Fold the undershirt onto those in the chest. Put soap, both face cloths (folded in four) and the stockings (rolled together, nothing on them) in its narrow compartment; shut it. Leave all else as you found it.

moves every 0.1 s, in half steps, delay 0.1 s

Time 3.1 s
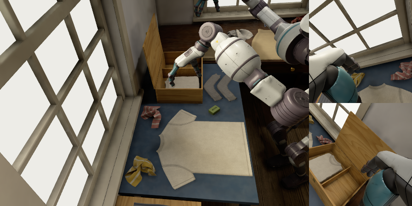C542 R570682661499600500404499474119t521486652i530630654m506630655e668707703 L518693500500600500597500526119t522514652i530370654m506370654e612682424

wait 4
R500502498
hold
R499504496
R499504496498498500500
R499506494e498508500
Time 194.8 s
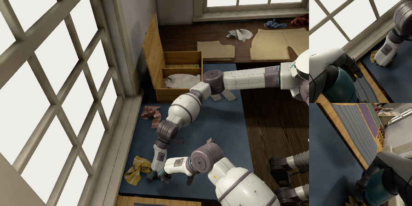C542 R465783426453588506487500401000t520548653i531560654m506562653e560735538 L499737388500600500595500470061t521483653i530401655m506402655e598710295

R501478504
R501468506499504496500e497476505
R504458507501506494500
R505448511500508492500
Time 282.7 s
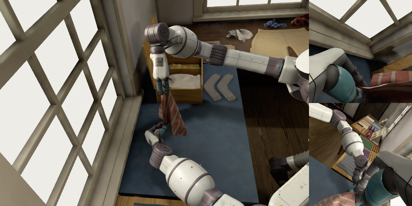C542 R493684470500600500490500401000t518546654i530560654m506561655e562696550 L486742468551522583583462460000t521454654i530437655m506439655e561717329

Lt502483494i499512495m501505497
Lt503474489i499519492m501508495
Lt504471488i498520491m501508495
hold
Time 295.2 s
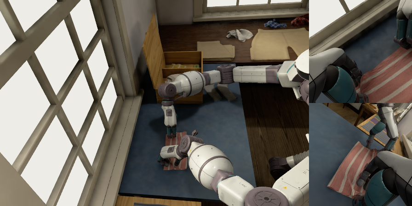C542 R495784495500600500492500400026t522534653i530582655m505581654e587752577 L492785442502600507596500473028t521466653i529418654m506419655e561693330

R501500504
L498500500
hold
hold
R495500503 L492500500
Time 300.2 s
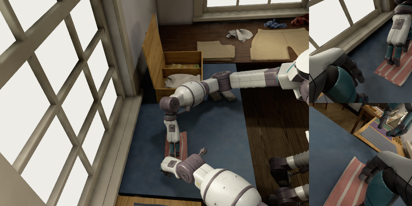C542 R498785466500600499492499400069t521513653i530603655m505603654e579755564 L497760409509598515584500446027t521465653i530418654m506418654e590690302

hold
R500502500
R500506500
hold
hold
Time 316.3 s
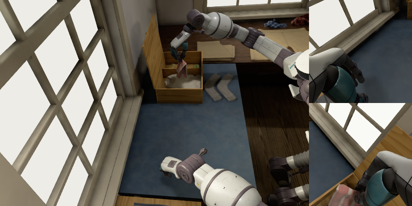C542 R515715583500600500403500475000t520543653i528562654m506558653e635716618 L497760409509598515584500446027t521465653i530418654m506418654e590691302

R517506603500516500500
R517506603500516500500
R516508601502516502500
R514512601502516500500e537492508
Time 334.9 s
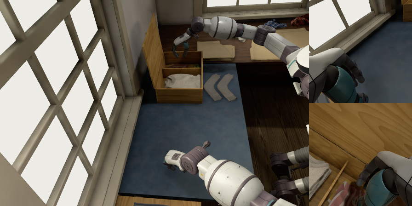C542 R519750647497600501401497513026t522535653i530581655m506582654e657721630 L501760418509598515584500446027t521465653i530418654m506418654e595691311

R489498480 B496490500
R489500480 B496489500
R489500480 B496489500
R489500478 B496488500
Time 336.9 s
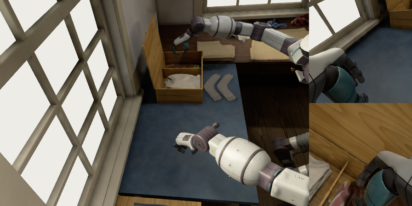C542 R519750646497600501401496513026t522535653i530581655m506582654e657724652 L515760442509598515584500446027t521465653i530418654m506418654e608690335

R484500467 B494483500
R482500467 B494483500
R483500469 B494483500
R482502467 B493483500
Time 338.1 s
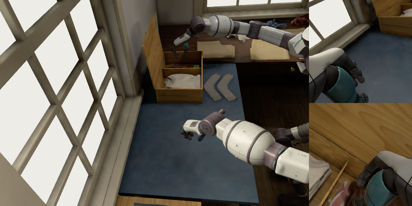C542 R519750647497600500401497514026t522535653i530581655m506582654e655728666 L525760462509598514584500446027t521465653i530418654m506418654e619690355

R482502467 B493482500
R480500465 B493482500
R482500465 B493482500
R482500465 B493482500
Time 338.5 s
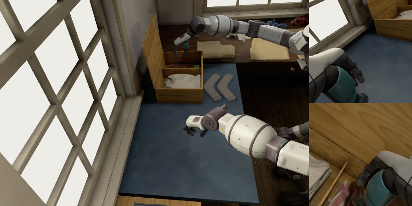C542 R519750647497600501401497514026t522535653i530581655m506582654e654728671 L529760469509598514584500446027t521465653i530418654m506418654e622691362

R482500467 B494482500
R482500467 B494482500
R482502465 B493482500
R482500465 B493482500
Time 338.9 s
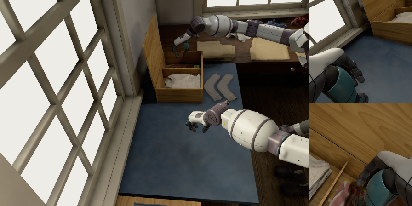C542 R519750647496600500401496514026t522535653i530581655m506582654e653730675 L533760476509599514584500446027t521465653i530418654m506418654e626690369

R482498467 B493482500
R482498467 B493482500
R482502467e477496487 B493482500
R482502467 B494482500
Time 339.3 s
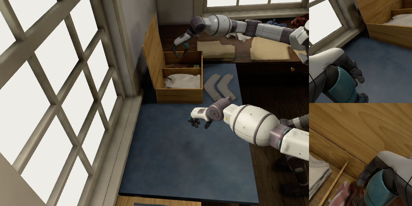C542 R519750647497600500401497514026t522535653i530581655m506582654e651730679 L537760482509599514584500446027t521465653i530418654m506418654e630690375

R482500467 B494483500
R482500467 B493483500
R482500465 B493483500
R484498467 B493483500
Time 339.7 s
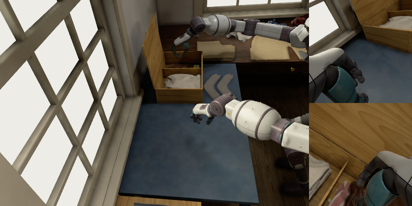C542 R519750647497600500401497514026t522535653i530581655m506582654e650730682 L540760489509599514584500446027t521465653i530418654m506418654e633690382

R485500469 B494483500
R483502469 B494483500
R483502469 B494483500
R483500469 B494484500
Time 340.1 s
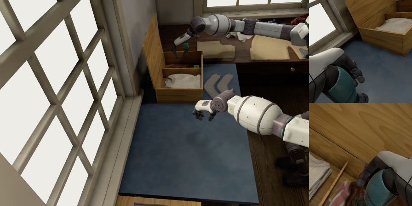C542 R519750647497600500401497514026t522535653i530581655m506582654e649731685 L544760495509599514584500446027t521465653i530418654m506418654e637690388

R485500470 B494484500
R485498470 B494484500
R485500470 B494484500
R485500470e482496485 B494485500
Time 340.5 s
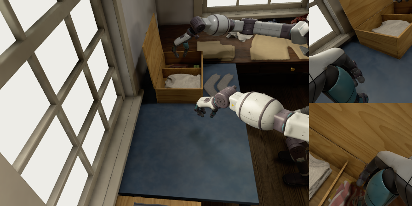C542 R519750647497600500401497514026t522535653i530581655m506582654e648732688 L547760502509598514584500446027t521465653i530418654m506418654e640690395

R485500470e482494485 B494485499
R485498470 B494485500
R486500474 B495486500
R486502474 B495486500
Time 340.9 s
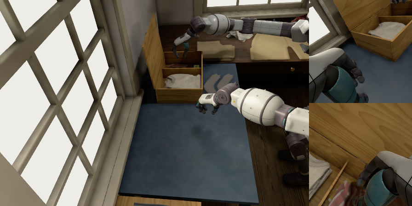C542 R520750647497600500401496514026t522535653i530581655m506582654e647731691 L550760508509598514584500446027t521465653i530418654m506418654e643690401

R486502472 B495486500
R486500474 B495486500
R487500476 B495487500
R487498476 B495488500
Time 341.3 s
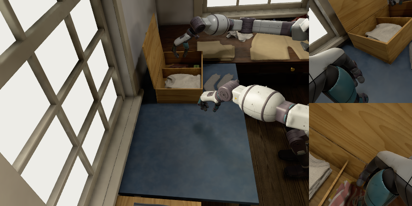C542 R519750647497600500401497514026t522535653i530581655m506582654e646731692 L553760513509598514584500446027t521465653i530418654m506418654e646690406

R489500476 B495488500
R489500476 B496488500
R489500478 B496488500
R487500480 B496489500
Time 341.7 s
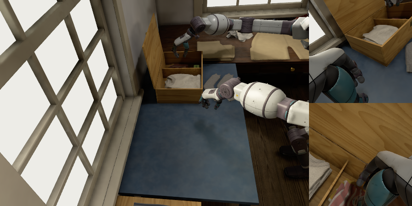C542 R520750647497600500401497514026t522535653i530581655m506582654e646731694 L555760517509598515584500446027t521465653i530418654m506418654e648690410

R487500480 B495489500
R489500480 B496490500
R491500479 B496490500
R492500483e490490492 B497490500
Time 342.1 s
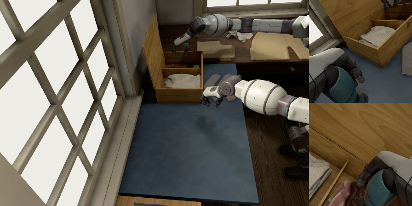C542 R519750647497600500401497514026t522535653i530581655m506582654e645731695 L558760522509599514584500446027t521465653i530418654m506418654e651690415

R490502482e490492490 B496490500
R490498484 B497491500
R492500483 B497492500
R493498485 B497493500
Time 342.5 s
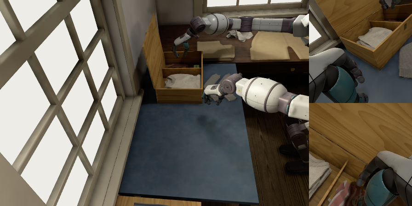C542 R519750647497600500401497514026t522535653i530581655m506582654e645730696 L559760525509599514584500446027t521465653i530418654m506418654e653690418

R493502485 B497493500
R493502487 B497493500
R493500489 B498493500
R493500489 B498494500
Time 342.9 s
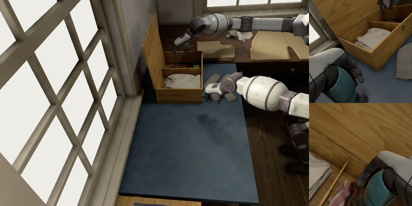C542 R520750647497600500401497514026t522535653i530581655m506582654e644730697 L561760528509598515584500446027t521465653i530418654m506418654e654690421

R495500489 B498495500
R495500489 B498495500
R496498491 B498495500
R496498493 B498496500
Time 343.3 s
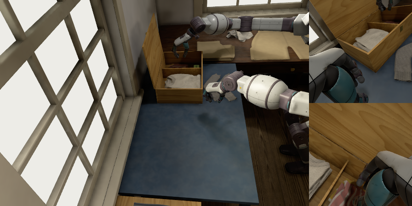C542 R520750647497600500401497514026t522535653i530581655m506582654e644730697 L562760530509598515584500446027t521465653i530418654m506418654e655690423

R497502497 B499497500
R497500495 B499497500
R496500493 B499497500
hold
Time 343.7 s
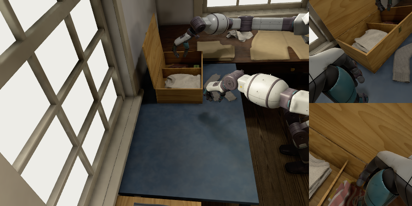C542 R520750647496600500401496514026t522535653i530581655m506582654e644730698 L563760531509598515584500446027t521465653i530418654m506418654e656690424

R500500498 B499498500
hold
hold
hold
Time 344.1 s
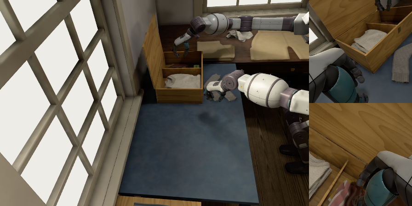C542 R520750647496600500401496514026t522535653i530581655m506582654e644730698 L563760532509598515584500446027t521465653i530418654m506418654e656690425

hold
R514494497500496500500t500498500i500502500m500502500 L501500506500504500500t500502500i500498500m500498500
R532488495500490498500t500494500i500506500m500505500 L505500513498508500500t500506500i500494500m500494500
R552480495499482496500t500491500i500509500m500509500 L507502523497512503500t500509500i500491500m500491500
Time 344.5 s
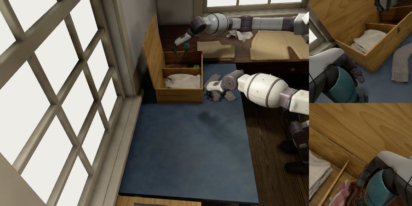C542 R521749647497600500401496512028t522534653i530582655m506583655e645730698 L563760533510598514583500445029t521466653i530418654m506417654e656690425

R568476493499474496500t500490500i500510500m500510500 L508502529497516503500t500510500i500490500m500490500
R581476488499468496500 L509504533497520503500
R589480486499466496500e544498550 L510504535497522503500i500497500
R589486484499464496500e546498549 L512508536497522503500
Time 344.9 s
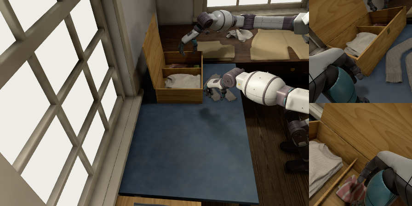C542 R538745644499600500400499491049t521524653i530593655m506593655e653731708 L566761539509599510575500434050t521477653i530407655m506407654e652690428

R587494485499462496500 L512508536497522503500
R582504484498462498500 L512508536497522503500e479496517
R579510485498462498500 L510508537497522505500e478496519
R577514485498464498500 L510510537497522505500e478498519
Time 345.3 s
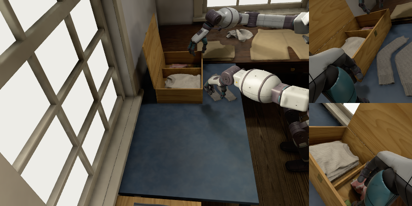C542 R552744641499600500405499469049t521523653i530593655m506593655e660732715 L568762545508599507565500424050t521477653i530407655m506406654e649690431

R574520484498462498500 L512512534497522505500e479504517
R570522484498462500500 L512512534499522504500e478504519
R568526485498462500500 L512512534499522504500
R566536485498464498500 L512516534499522504500
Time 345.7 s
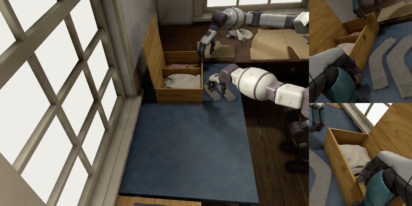C542 R567748638498600500416498446049t521523653i530593655m506593655e669735721 L570764552505600504553501415050t521477653i530407655m506406654e644690435

R564548484496464499500 L512518534499522506500
R557558487496466499500 L511520530499520506500
R550564487498468498500 L512522528501520506500
R541562489498472498500 L510524525501516504500
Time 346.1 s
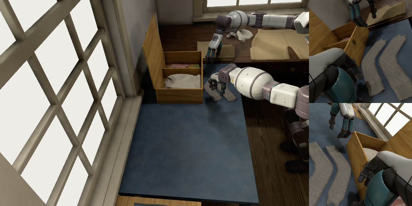C542 R579758635498600498432497427049t521523653i530593655m506593655e678739725 L572768559502600503539502408050t521477653i530407655m506406654e640692438

R533554491498478500500 L509524521501514504500
R523542495498484500500 L505518515501510504500
R518530496498488500500 L505512511500508502500
R510516498 Le495498503
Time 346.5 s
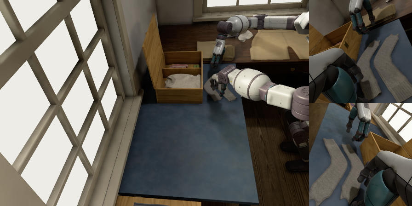C542 R585768633498600497443496418049t521523653i530593655m506593655e683744727 L574772563499600503531504405050t521477653i530407655m506406654e638695440

hold
R500500500
hold
hold
R497506497500502500500 L498506502
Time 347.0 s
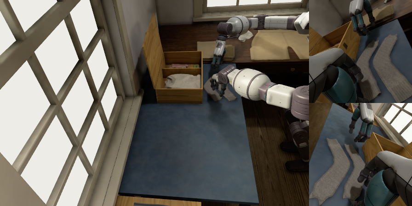C542 R586769633498600497444496417049t521523653i530593655m506593655e684745727 L574773563499600503529503405050t521477653i530407655m506406654e637695441

R496512493 L497512507
R493522489500504500500 L496518511502500502500
R492528490498506500500 L497522513
R493534487498506500500e500512498 L496530511502500502500
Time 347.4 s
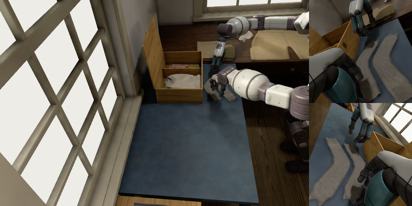C542 R585771632498600497443496418049t521523653i530593655m506593655e683746726 L574775564499600504529504405050t521477653i530407655m506406654e636696442

R493538489498506502500e502512498 L496534511e490510510
R496538491e503516497 L498534509e490508510
R496536493e503514495 L497528507e492506508
R499532496 L501528504e495508505
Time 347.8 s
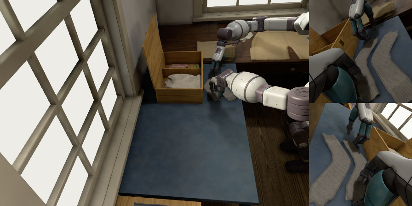C542 R584779630497600496440495420049t521523653i530593655m506593655e684749726 L573781567499600505529505405050t521477653i530407655m506406654e634698444

R500526498e503510497 L500524502
R500518498e502510500 L500516500e497506503
R502520498 L502518500
R498504500
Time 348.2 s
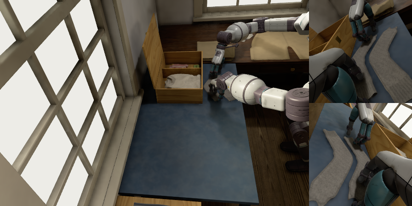C542 R584785629497600496440495420049t521523653i530593655m506593655e684751725 L573787567499600505529505405050t521477653i530407655m506406654e633701445

hold
hold
hold
hold
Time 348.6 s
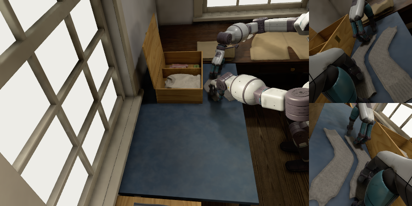C542 R583785629496600496440494420049t521523653i530593655m506593655e684751725 L573787567498600505529505405050t521477653i530407655m506406654e633700445

R500504500 L498504500
R500506500 L500504500
L500504500
hold
hold
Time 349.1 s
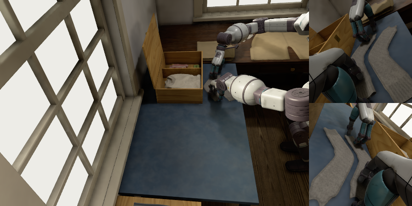C542 R583786629497600496440495420049t521523653i530593655m506593655e684752725 L573787567498600505529505405050t521477653i530407655m506406654e633700445

R500504500 L500502500
R500506500 L500504500
hold
Rt500499501
L498502500
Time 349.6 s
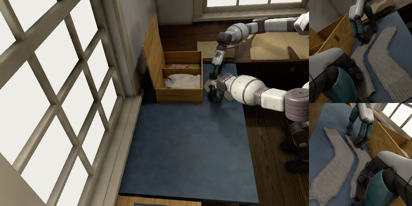C542 R583786629497600496440495420049t521523653i530593655m506593655e684752725 L573788567498600505529505405050t521477653i530407655m506406654e633701445

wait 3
L500504500
Rt500498500 L500506500
hold
hold
R498506498t500504500i500497500m500496500 L498506502t500496500i500503500m500503500
R497506497t500505500i500495500m500495500 L497506505t500494500i500505500m500504500
R495506495500500500500m500495500 L497506507m500504500
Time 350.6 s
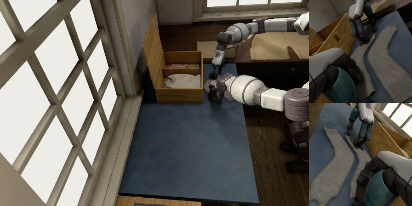C542 R583786629497600496440495420048t521523654i530592655m506592655e684752725 L573788567499600504529505405049t521477653i530408655m506408654e633701446

R494506493t500506500i500495500m500495500 L495506507500500500500i500505500m500504500
R494506493t500506500i500495500m500495500 L495506507t501495500i500505500m500504500
R494506493t500506500i500495500m500495500 L495506507t501495500i500505500m500504500
R495506495t500507499i500495500m500495500 L498506509t500495500i500505500m500504500
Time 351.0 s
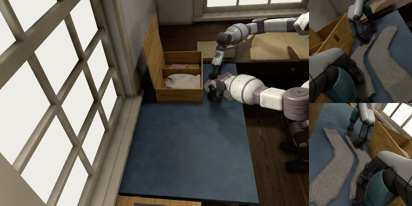C542 R583786628497600497440496420040t521526654i530586655m506586655e683752724 L573788568499600504529504405041t521474653i530414655m506412654e632701446

R495506495t500507499i500495500m500495500 L498506509500500500500t500494499i500505500m500504500
R493506495500500500500t500507499i500495500m500495500 L498506509t500494499i500505500m500504500
R492506493i500495500m500495500 L496506509t500494500i500505500m500504500
R494506493t500505500i500495500m500495500 L497504507i500505500m500504500
